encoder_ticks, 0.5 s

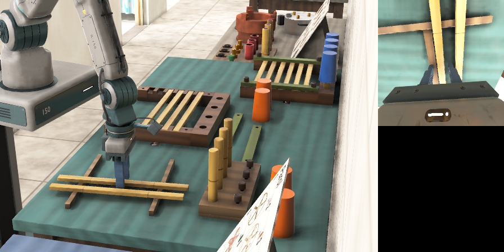R joints 25 45 2 111 -4 24 -37, 493 -189 811, 0 -1 -100, 30 -95 1, 36. Torso joints 542. Base. Camera 1252 -1343 1542, -41 82 -40, 89 45 0
2331,2556,2069,3312,2005,2324,1622,36,542,0,0,2048

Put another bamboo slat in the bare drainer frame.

2330,2568,2068,3309,2004,2313,1623,0,542,0,0,2048
